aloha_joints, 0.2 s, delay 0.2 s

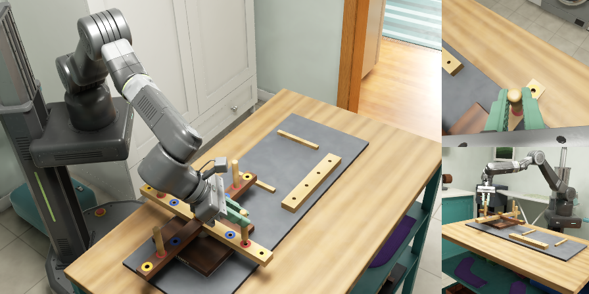R joints 61 60 37 41 67 106, 505 -628 171, 68 2 -73, 3 -100 0, 15. Torso joints 482. Camera 485 -1423 1013, -1 78 -63, 100 -4 -8
[1.066, 1.043, 0.648, 0.720, 1.162, 1.843, 0.14, 0.482]

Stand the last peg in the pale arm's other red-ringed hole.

[1.065, 1.052, 0.650, 0.723, 1.155, 1.836, 0.13, 0.482]
